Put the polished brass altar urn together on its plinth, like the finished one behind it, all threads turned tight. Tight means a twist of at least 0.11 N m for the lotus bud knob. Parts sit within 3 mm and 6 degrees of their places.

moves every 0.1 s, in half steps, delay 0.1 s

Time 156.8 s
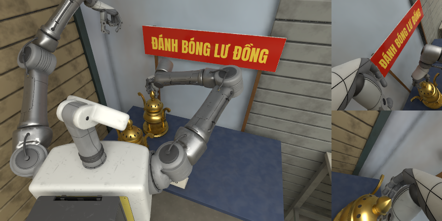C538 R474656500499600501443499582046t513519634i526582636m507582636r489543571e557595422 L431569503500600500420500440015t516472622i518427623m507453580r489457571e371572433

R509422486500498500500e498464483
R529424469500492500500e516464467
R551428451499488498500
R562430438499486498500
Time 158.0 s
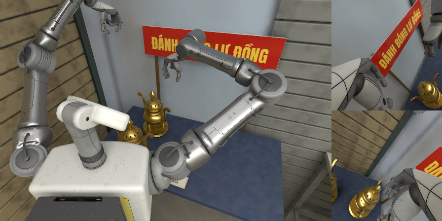C538 R504616471499600501425499566046t513519634i526582636m507582636r489543571e578585389 L431569503500600500420500440015t516472622i518427623m507453580r489457571e371572433

R503492494
hold
R497500499499500498500
R498498496
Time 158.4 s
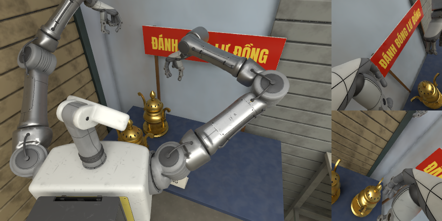C538 R505615471500600500425500566046t513519634i526582636m507582636r489543571e578585389 L431569503500600500420500440015t516472622i518427623m507453580r489457571e371572433

hold
hold
hold
hold
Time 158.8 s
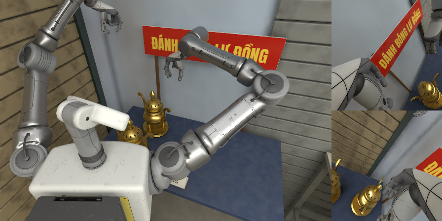C538 R505615471500600500425500566046t513519634i526582636m507582636r489543571e578585388 L431569503500600500420500440015t516472622i518427623m507453580r489457571e371572433

hold
hold
hold
hold
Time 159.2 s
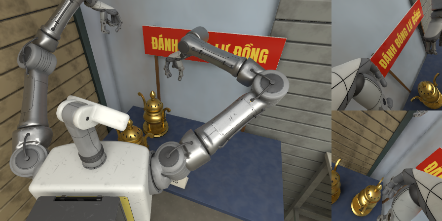C538 R505615471500600500425500566046t513519634i526582636m507582636r489543571e578585389 L431569503500600500420500440015t516472622i518427623m507453580r489457571e371572433

hold
hold
hold
hold
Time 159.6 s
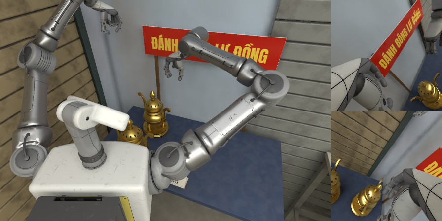C538 R505615471500600500425500566046t513519634i526582636m507582636r489543571e578585389 L431569503500600500420500440015t516472622i518427623m507453580r489457571e371572433

done
